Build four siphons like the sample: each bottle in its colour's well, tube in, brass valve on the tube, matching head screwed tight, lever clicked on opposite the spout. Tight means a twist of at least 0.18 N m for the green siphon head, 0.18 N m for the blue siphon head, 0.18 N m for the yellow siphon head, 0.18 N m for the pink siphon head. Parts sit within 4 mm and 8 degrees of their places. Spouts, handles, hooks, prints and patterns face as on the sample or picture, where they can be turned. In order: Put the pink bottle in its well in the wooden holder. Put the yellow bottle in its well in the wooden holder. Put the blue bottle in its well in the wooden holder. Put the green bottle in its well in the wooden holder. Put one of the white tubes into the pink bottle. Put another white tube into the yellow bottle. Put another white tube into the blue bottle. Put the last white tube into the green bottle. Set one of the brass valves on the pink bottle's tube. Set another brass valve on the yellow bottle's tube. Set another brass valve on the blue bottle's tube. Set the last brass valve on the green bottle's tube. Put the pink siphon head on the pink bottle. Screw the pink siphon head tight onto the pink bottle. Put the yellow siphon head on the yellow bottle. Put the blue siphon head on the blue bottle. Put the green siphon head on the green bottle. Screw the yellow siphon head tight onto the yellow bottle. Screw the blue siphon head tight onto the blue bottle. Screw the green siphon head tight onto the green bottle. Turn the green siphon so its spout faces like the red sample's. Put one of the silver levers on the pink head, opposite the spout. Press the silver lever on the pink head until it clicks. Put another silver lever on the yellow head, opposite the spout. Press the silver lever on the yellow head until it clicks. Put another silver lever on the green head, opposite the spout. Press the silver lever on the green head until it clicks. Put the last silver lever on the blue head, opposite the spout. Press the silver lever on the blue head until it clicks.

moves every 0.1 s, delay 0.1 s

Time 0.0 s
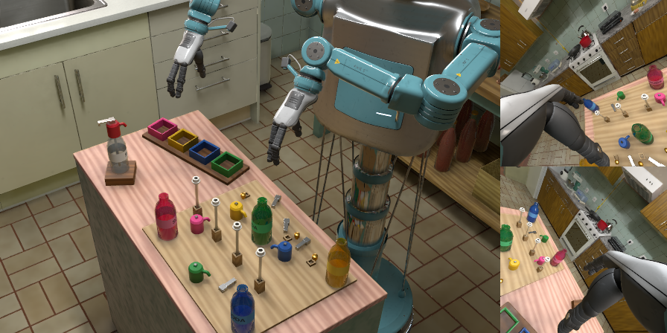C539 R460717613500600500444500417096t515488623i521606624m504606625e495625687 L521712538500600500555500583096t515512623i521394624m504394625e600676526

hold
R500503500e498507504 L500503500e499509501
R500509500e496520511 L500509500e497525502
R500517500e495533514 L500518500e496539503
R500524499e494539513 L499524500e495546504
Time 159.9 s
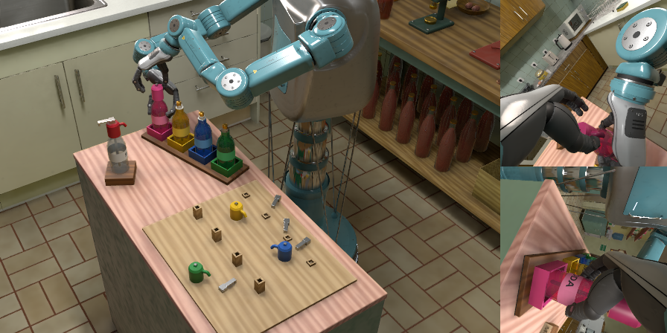C539 R429777667481557420597501477047t515510625i521573625m505572625e470739749 L423755672500600500597500524053t514487624i524420625m507419625e490725621

L475499475
L488500465e503496479
L506499464t501497500
L522500470
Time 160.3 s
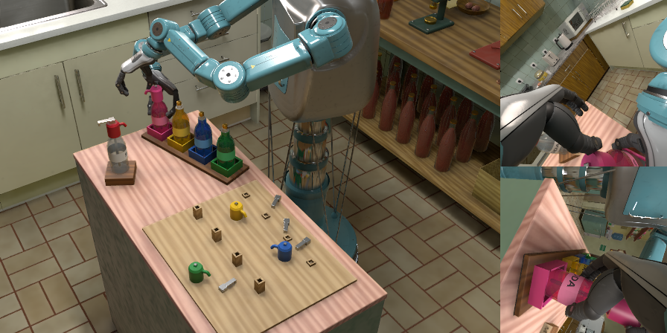C539 R430777666481557420597500477048t515510625i521573625m505572625e470739748 L412755664500600500597500524055t516489624i524420625m507419625e488721620

L533500486t499499500
L537500503t498500500
L530500520
L518500532t498502500
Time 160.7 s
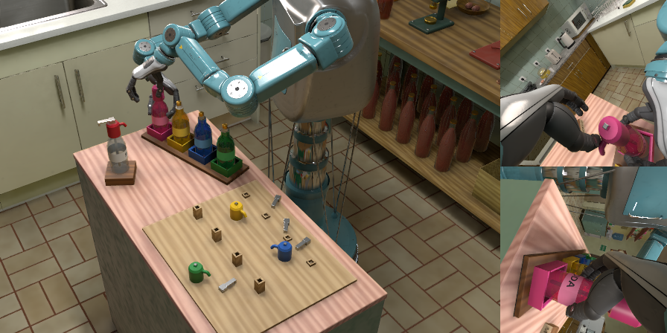C539 R430778667481557420597501477048t514510625i521573625m505572625e470739749 L424754657499600500597501524050t516485624i524420625m507419625e494726608

L499500536
L483500533e485490532
L470499520t501503501
L464499504500500500500
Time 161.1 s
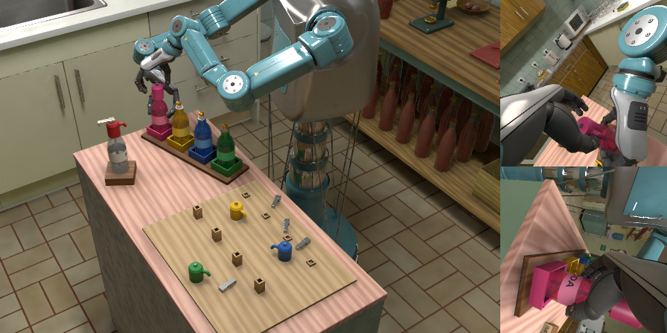C539 R429777667481557420597501477047t515510625i521573625m505572625e470739749 L427754669500600500597500524051t513486624i524420625m507419625e490725618

L468500486t503501500
L477499472t503498500
L494499464t502497500
L510499464t500496500
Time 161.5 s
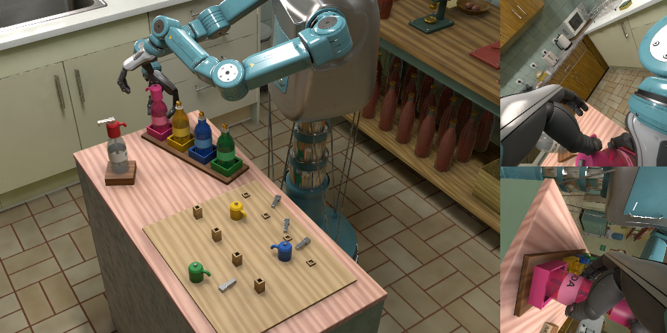C539 R429777666481557420597500477048t515510625i521573625m505572625e470739748 L412754666501600500597500524056t516490625i524420625m507419625e488721622

L526500475t499497500
L535500490t498499500e515509472
L535501509t498500500
Rt505529494i500485496 L528500523t498502500
